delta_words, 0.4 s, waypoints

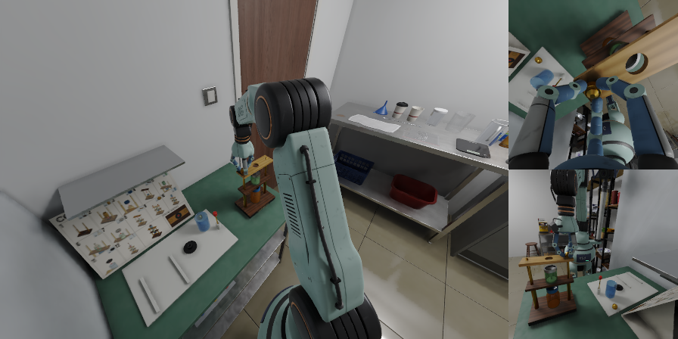R -48 492 589, -1 100 1, 94 1 -34, 23, tips 0 -20 147, 18 3 146, -13 16 146. Base. Camera 781, 0 64 77, 100 0 0

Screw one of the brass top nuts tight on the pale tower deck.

R near 2 ccw 49 open 13t500493499i506510501m492498501
